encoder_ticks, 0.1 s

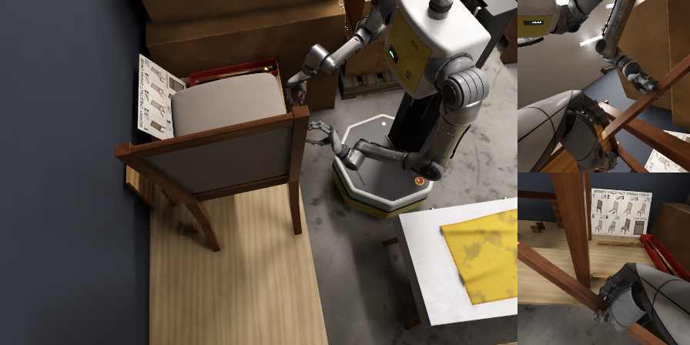R joints -14 26 -23 131 5 -73 72, 431 -232 130, 8 48 -88, 86 -48 -19, 12, tips 16 36 133, 25 65 135, 7 65 135, -11 47 60. L joints 0 14 -59 79 15 57 -42, 447 -49 141, 87 -49 3, 25 39 -89, 58, tips 13 -14 134, 24 -88 135, 7 -88 135, -11 -89 131. Torso joints 683. Base. Camera 825 748 1598, -6 -44 -90, -93 34 -10
1889,2339,1782,3534,2102,1217,2868,12,16,36,133,25,65,135,7,65,135,-11,47,60,2044,2210,1381,2949,2221,2700,1570,58,13,-14,134,24,-88,135,7,-88,135,-11,-89,131,683,0,0,2048

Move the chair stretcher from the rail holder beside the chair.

1943,2288,1727,3494,2061,1206,2866,0,17,64,121,23,48,128,6,49,127,-11,46,61,2045,2211,1381,2949,2221,2700,1571,58,12,-14,134,25,-88,135,7,-87,135,-11,-89,131,683,0,0,2048
